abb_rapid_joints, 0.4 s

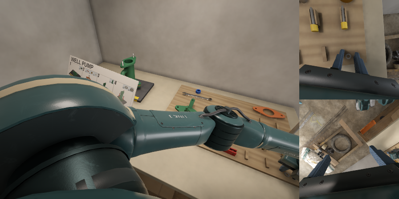R joints -4 119 20 109 122 -93 26, 357 -382 371, 0 0 -100, 0 100 0, 110. L joints 70 -10 -87 35 -125 66 61, 618 -34 25, 34 5 -94, 15 -99 0, 28. Torso joints 421. Base. Head 54 40. Camera 79 69 559, 45 62 -64, 81 -58 0
T_ROB_R: MoveAbsJ [-4.2,119.0,19.7,108.6,122.1,-93.4,25.7], vmax, fine, tool0;
T_ROB_R: g_MoveTo 110.0;
T_ROB_L: MoveAbsJ [69.6,-10.2,-87.2,35.0,-124.8,66.4,60.8], vmax, fine, tool0;
T_ROB_L: g_MoveTo 28.2;
Set_torso [421.2];
Set_base [0.0,0.0,0.0];
Set_head [54.4,40.1];

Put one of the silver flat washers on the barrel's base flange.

T_ROB_L: MoveAbsJ [69.6,-11.0,-87.0,33.3,-124.4,66.3,59.8], vmax, fine, tool0;
T_ROB_L: g_MoveTo 10.2;
Set_head [54.3,40.1];
